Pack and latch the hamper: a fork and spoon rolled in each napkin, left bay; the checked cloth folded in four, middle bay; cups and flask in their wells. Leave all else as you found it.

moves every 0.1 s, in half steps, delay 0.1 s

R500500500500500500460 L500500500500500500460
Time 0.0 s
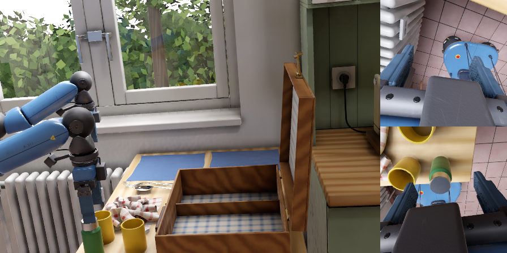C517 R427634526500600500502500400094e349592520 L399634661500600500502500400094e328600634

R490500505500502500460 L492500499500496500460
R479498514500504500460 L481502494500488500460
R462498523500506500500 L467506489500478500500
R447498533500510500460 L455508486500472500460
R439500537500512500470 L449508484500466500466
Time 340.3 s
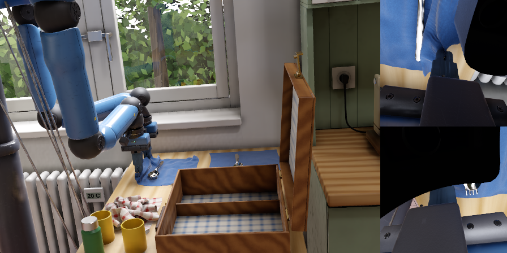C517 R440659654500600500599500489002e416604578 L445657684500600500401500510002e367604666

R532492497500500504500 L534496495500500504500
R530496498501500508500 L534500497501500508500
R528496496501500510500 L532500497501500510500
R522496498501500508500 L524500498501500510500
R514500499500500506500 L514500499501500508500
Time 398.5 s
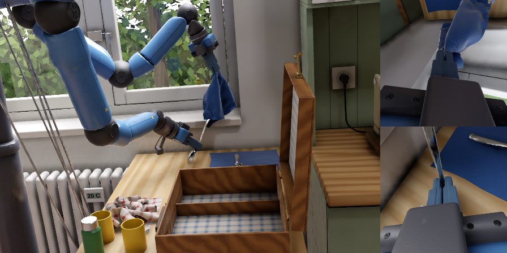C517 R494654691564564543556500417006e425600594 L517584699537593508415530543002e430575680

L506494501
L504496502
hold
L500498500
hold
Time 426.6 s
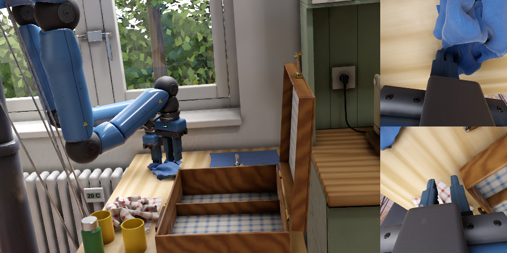C517 R474638619500600500581500441024e416604571 L453666682500600500456500410002e375604667

hold
hold
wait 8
R500498504504500498520 L498492496
R499498508508500495500 L500474496500504500500
R495498510512498495500 L506452496502506500500
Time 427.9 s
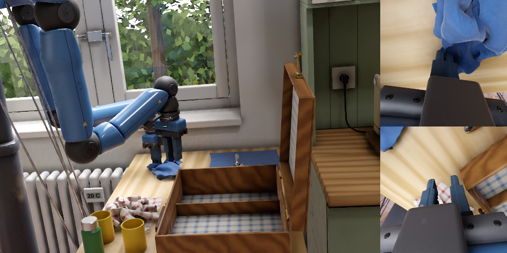C517 R474638620501600502581500441024e415604571 L453665681500600500455499411002e374604667

R493496515515498493500 L512436495502508500500
R493496515519498490500 L517430493502512496500
R493498517521498488500 L519430492501514492500
R496498518519498488500 L523432492501516490500
R494496519519498490500 L527432492503518488500
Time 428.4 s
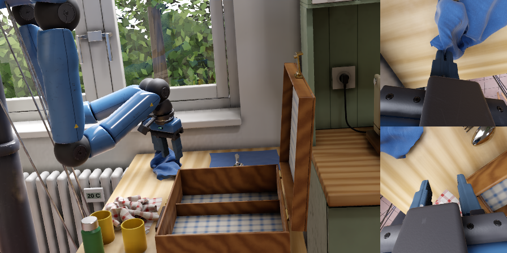C517 R472637624509598518582503443044e409604566 L457647680504600501446503416002e376604667

R494496519519496488500 L529434492503518484500
R493496517521496488500 L529434492504516482500
R493496517521496488500 L527432492504516482500
R493496517519496488500 L526430494504516482500
R494494519519496488500 L522430496504514482500
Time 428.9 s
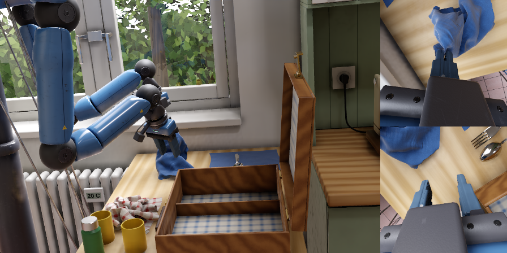C517 R471636629519591536584504446044e401603559 L465629678521598503435516426002e380603667

R494494519521494488500 L520430496505514484500
R494496519521494488500 L522430496507512483500
R494496519519494488500 L522430498506510481500
R491494517519494488500 L520430498506510479500
R491494517521494488500 L520428498506510477500
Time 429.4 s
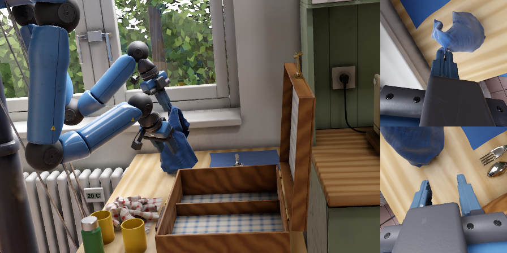C517 R469635634526581553587504452044e394601553 L471609677538593505431531435002e384602668

R493494517521494488500 L518426497508510477500
R493494517519492488500 L518428497508510477500
R491494517519492488500 L518428499508508477500
R492494519519492488500 L518426500506506477500
R490494519519492488500 L516426499506506475500
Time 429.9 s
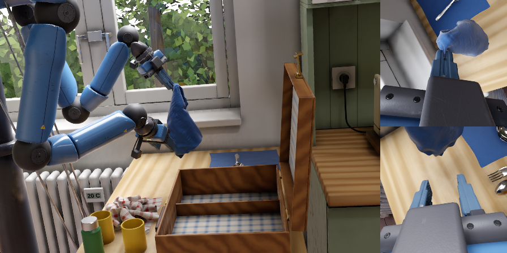C517 R467633639530566569591503458044e388598548 L476589676557582507434550444002e389601668

R491492517519492488500 L514428499508506475500
R493494513515494491500 L510444499506504479500
R495496508510496495500 L506462500503502486500
R498498504506498498500 L504482500501500494500
L502494502
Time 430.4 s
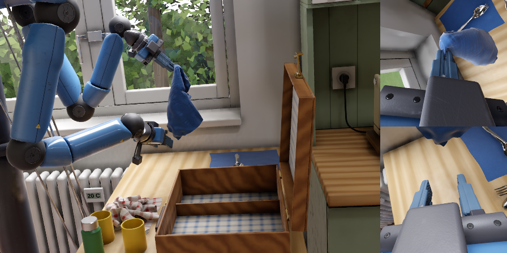C517 R465632643531553579593500463044e385597546 L478574676571570508443564449002e393600668

hold
hold
hold
hold
hold
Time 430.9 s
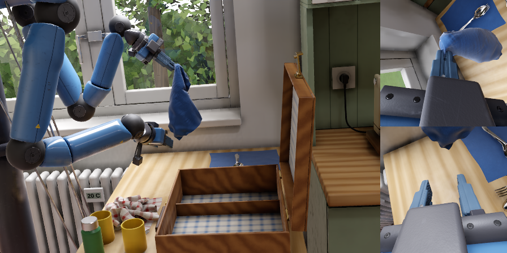C517 R465632643531553579593500463044e385597546 L479574676571570508443564449002e394600668

hold
hold
hold
hold
hold
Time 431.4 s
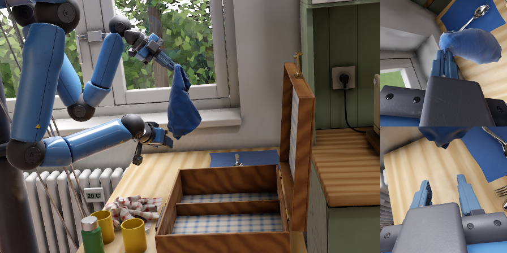C517 R465632643531553579593500463044e385597546 L479574676571570508443564449002e394600668

hold
hold
hold
hold
hold
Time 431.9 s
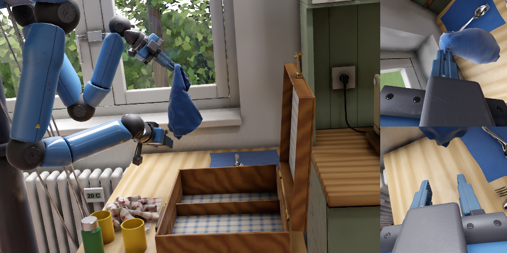C517 R465632643531553579593500463044e385597546 L479574676571570508443564449002e394600668

hold
hold
hold
hold
hold
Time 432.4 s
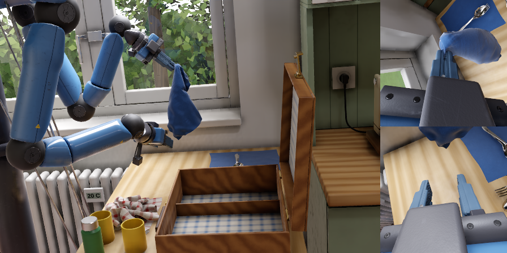C517 R465632643531553579593500463044e385597546 L479574676571570508443564449002e394600668

hold
hold
hold
hold
R503498508498504500516
R503496518496510500500
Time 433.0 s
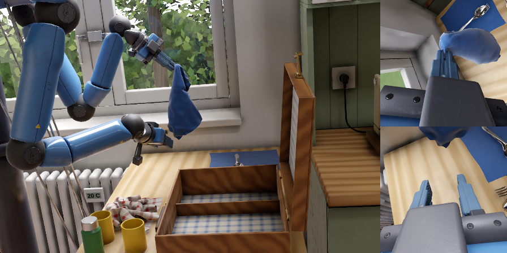C517 R465632643531553579593500463044e385597546 L479574676571570508443564449002e394600668

R506494530498518500500
R509492535498524500500
R509490537500526498500
R509488537502528498500
R509490537504528498500
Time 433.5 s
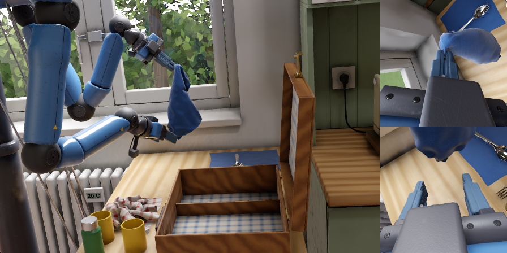C517 R467630651546554570584499446060e395599543 L479574676571570508443564449002e394600668

R511488533506526498500
R508490525506520498500
R505494516504514498500
R503496508
hold
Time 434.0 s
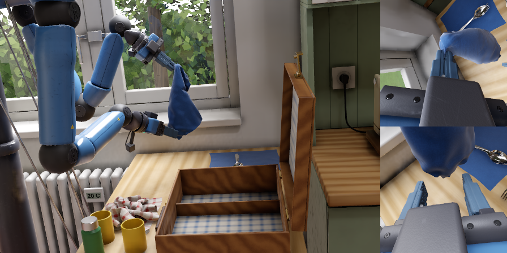C517 R470628659560550563573500431060e405601547 L479574676571570508443564449002e394600668

hold
hold
R506506503500502500500
R515512509
R523518512500502500500
R527522516500504500500
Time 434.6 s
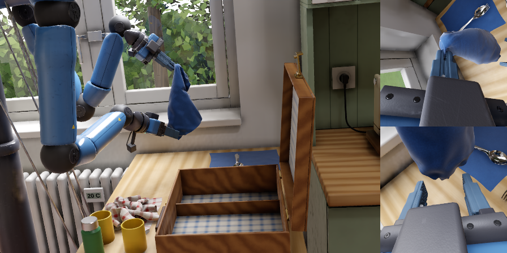C517 R471629660560550562572500430060e405602549 L479574676571570508443564449002e394600668

R530522520
R528524518500504500500
R523518512
R515510507
R506504503
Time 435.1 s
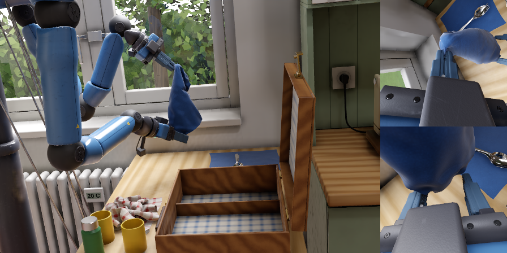C517 R479635664562550560570500428060e408603556 L479574676571570508443564449002e394600668

hold
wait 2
R500500500500500500460
R500500500500500500460
R500500500500500500460
hold
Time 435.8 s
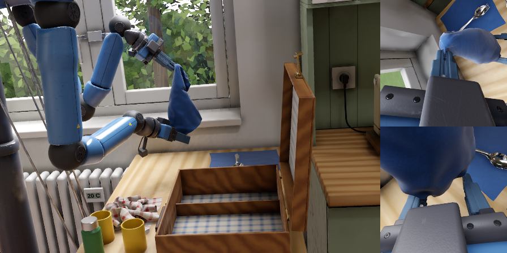C517 R480636664562550560570500428060e408603557 L479574676571570508443564449002e394600668

R498498500500500500460
R498498500500500500490
R500500500500500500490
R500500500500500500493
hold
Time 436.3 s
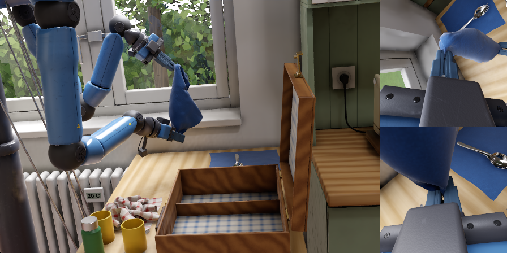C517 R479636664562550560570500428008e408603557 L479574676571570508443564449002e394600668

R500500500500500500480
hold
hold
hold
hold
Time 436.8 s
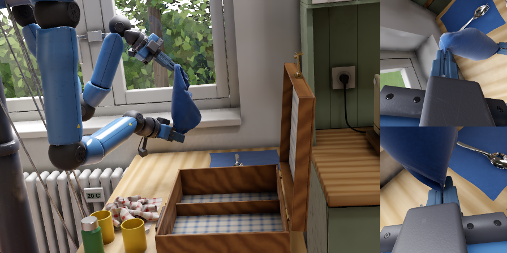C517 R479636664562550560570500428006e408603557 L479574676571570508443564449002e394600668

hold
hold
hold
hold
hold
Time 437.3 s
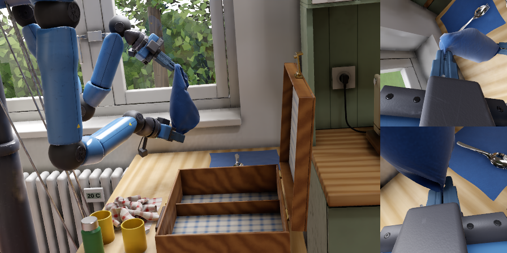C517 R479636664562550560570500428006e408604557 L479574676571570508443564449002e394600668

hold
hold
hold
hold
hold
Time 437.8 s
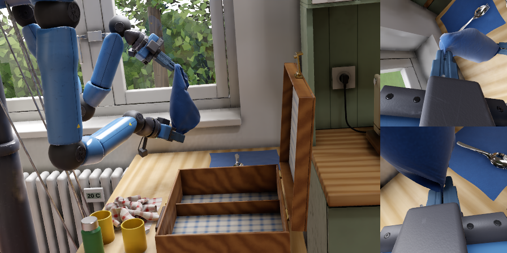C517 R479636664562550560570500428006e408604557 L479574676571570508443564449002e394600668

hold
hold
hold
hold
hold
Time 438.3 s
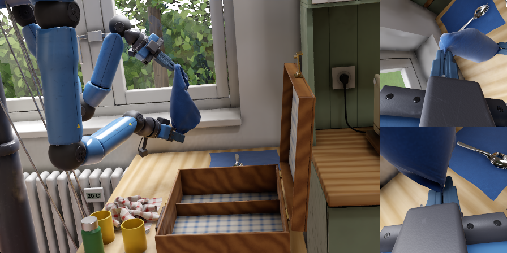C517 R479636664562550560570500428006e408604557 L479574676571570508443564449002e394600668

hold
hold
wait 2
R499496492496498502500 L503508508502502504500
R499492482493492507500 L503520516505502508500
R499486470489488511500 L504532526507504511500
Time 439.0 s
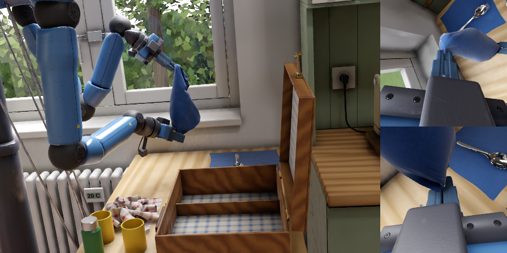C517 R479635664561551560570500429006e408603557 L479575677570571508442564450002e394600668

R497480464485484513500 L506542530507506515500
R497476462483482513500 L507546532508506519500
R497474462485482511500 L506548530510508519500
R497472460485484511500 L506550528510510519500
R497470460485484511500 L506552524510510519500
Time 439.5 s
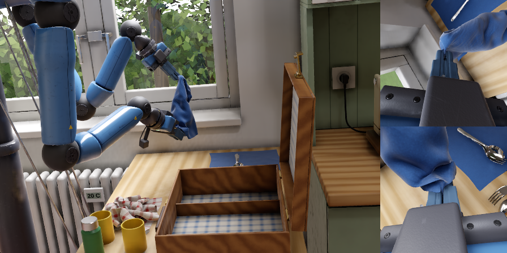C517 R479630654546565560580500440006e404603556 L481586684559580510430557458002e394600670

R499468460485484511500 L506552520508512521500
R499466460483486511500 L503552518508514521500
R499464460481488512500 L503552518506514520500
R499462460479488512500 L505552516504516520500
R499462460477488512500 L505552512504516520500
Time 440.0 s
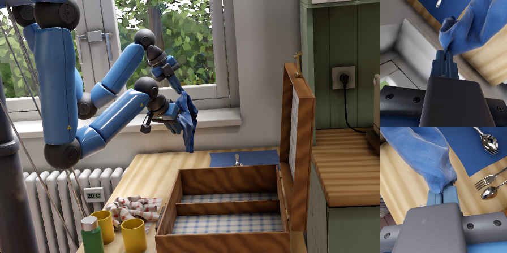C517 R478621643530578555587501452006e405604561 L482601690544589510416545471002e396599672

R499462462477490510500 L503550508504516520500
R499470470481494508500 L502538506501514516500
R500480480488496505500 L500524502501508510500
R499490490494498502500 L500510500500504504500
hold
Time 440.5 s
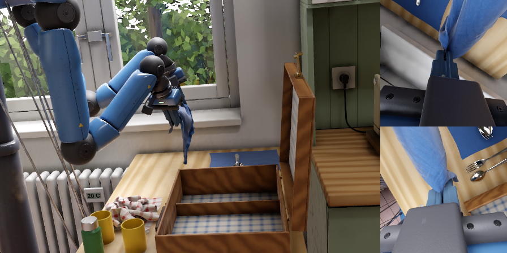C517 R477612634519588543591500459006e413604569 L483612692531595507406531483002e398598673

R500498500
L498500500
hold
L500500500
hold
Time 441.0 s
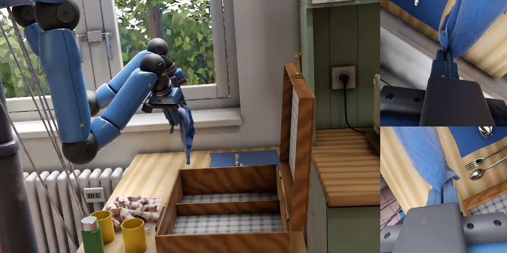C517 R477612634518589542591500459006e414604569 L483613692530595507406531484002e398598673

hold
hold
hold
hold
hold
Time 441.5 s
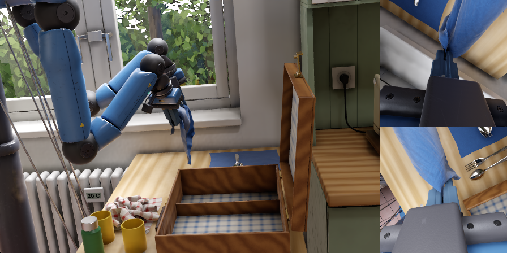C517 R477612634519589542591500459006e414604569 L483613692530595507406531484002e398598673

hold
hold
hold
hold
hold
hold
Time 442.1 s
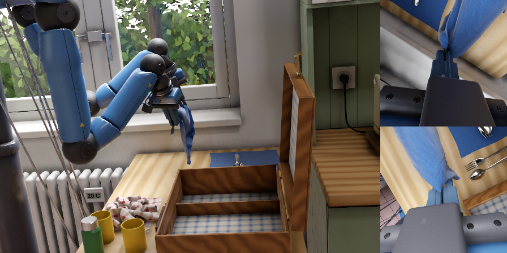C517 R477612634519589542591500459006e414604569 L483613692530595507406531484002e398598673

hold
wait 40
L500500500500500500540
L500500500500500500540
L500500500500500500540
L500500500500500500540
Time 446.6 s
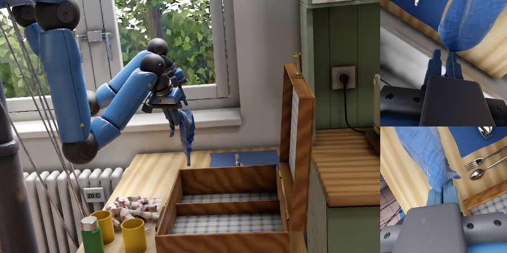C517 R477612634519589542591500459006e414604569 L483613692530595507406531484019e398598673

L500498500500500500528
hold
hold
hold
L498500500
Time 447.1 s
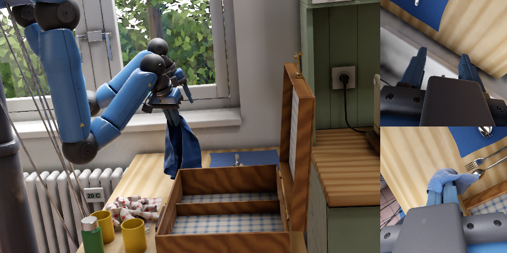C517 R477612634519589542591500459006e414604569 L483613692530595507406531484054e398598673

R500490506 L490496505
R501480512 L481490512
R502466522500500496500 L473494508498494500500
R504456530499498492500 L466506501496484500500
R507458532499498490500 L469514495494478500500
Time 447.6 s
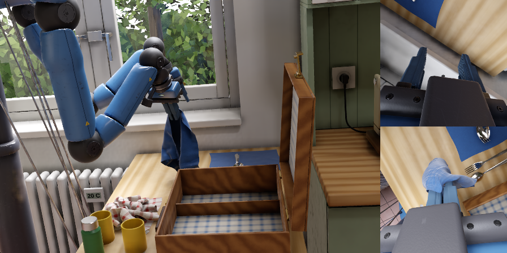C517 R478606638520589542591498459006e417604572 L479612694530595507407531481054e396599673

R508466527501498488500 L477516490492474501500
R508472521501496486500 L483518487490470501500
R508476519501496486500 L487518487490470501500
R508478519501498488500 L487518487490472501500
R506480520501498490500 L485518487490472499500
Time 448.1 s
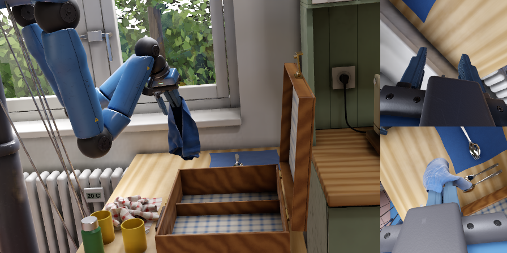C517 R480598644530586542592487462006e422604578 L473617691528596507415528455054e390601671

R506480522501498492500 L485518489492470499500
R506480524501498494500 L483518489492470499500
R506480522502498496500 L483518487490472497500
R508478521 L483518487488474495500
R506478522502500498500 L483516487487474491500
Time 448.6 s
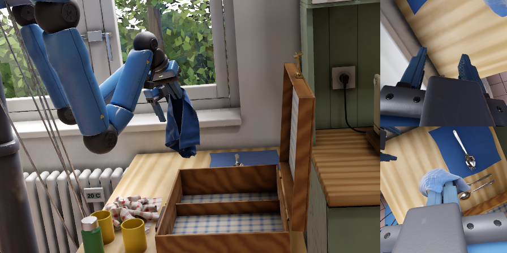C517 R482593650534583544591482463006e426603583 L469622688528596505432524431054e384602670

R506480524504500498500 L483516487485476489500
R506482522 L485514489485478487500
R506482520502498500500 L487512489485480485500
R503484518502498500500 L487512489483482483500
R503486518504498500500 L489512489480482482500
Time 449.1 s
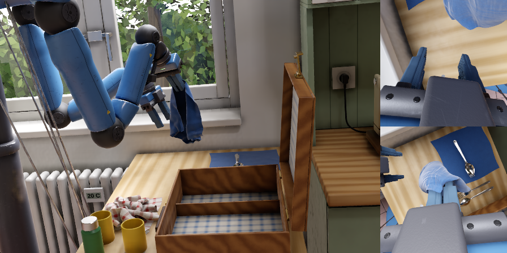C517 R484587656534582546591482463006e430601589 L465626684538592499451519415054e373604667

R505488516 L491512489480484482500
R507488513502500498500 L491510489482486481500
R505488514502500498500 L491510489480488480500
R505490514 L491508491480490480500
R505492514502498500500 L491508491480490480500
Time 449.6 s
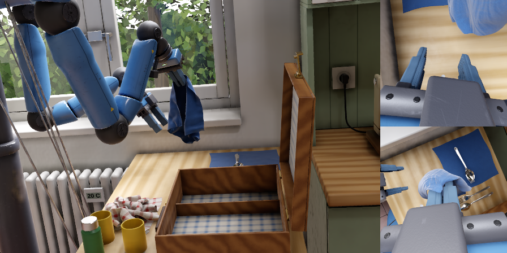C517 R485584660535580548591482464006e433599593 L462629681555583489466510406054e359604663

R505492512504498500500 L491508491480492480500
R505494508 L493506493485494483500
R502498506 L496502494489496487500
hold
L500500500498500498500
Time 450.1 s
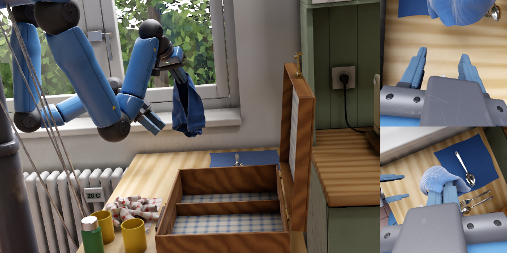C517 R486583663534580550592483464006e434598595 L460631679568571481473500404054e349603658

R500498500
hold
hold
hold
hold
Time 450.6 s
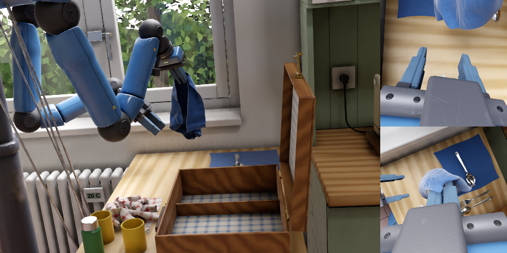C517 R486583663534580550592483464006e434598595 L460631680568571481473500404054e349603658

hold
hold
hold
hold
hold
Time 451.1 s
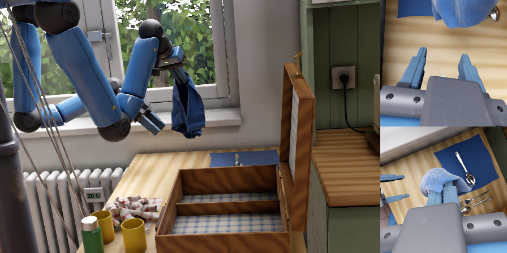C517 R486583663534580550592483464006e434598595 L460631680568571481473500404054e349603658

hold
hold
hold
hold
hold
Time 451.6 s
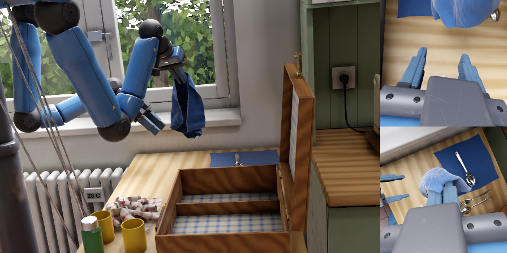C517 R486583663534580550592483464006e434598595 L460631680568571481473500404054e349603658

hold
hold
hold
hold
hold
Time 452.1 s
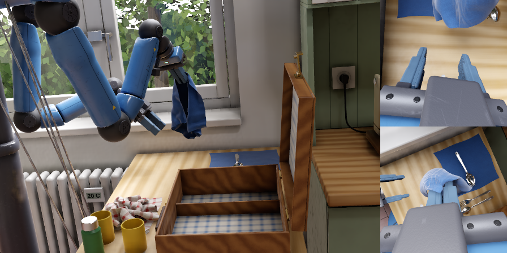C517 R486583663534580550592483464006e434598595 L460631680568571481473500404054e349603658

hold
hold
hold
hold
hold
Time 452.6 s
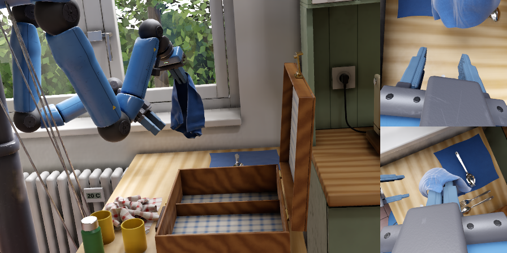C517 R486583663534580550592483464006e434598595 L460631680568571481473500404054e349603658

hold
hold
hold
hold
hold
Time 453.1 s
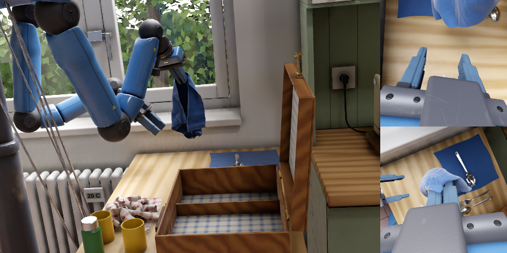C517 R486583663534580550592483464006e434598595 L460631680568571481473500404054e349603658

hold
hold
hold
hold
hold
hold
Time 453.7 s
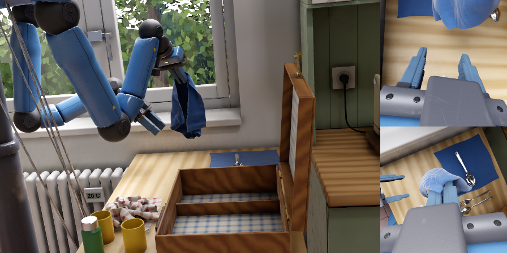C517 R486583663534580550592483464006e434598595 L460631680568571481473500404054e349603658

hold
L505492488500502496496
L510482473497504492500
L515472459495504490500
L520464448495504486500
L523462444495506486500
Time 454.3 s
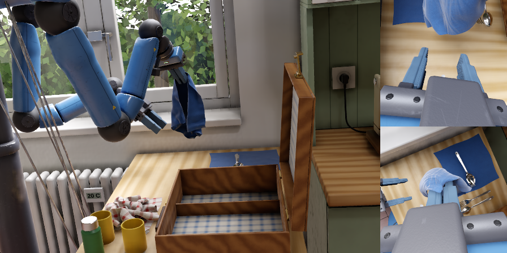C517 R486583663534580550592483464006e434598595 L462627674571567478471500404050e348603659

L523462444495508486500
L523460444495506484500
L522462446495506484500
L515472459497506488500
L510480473497504492500
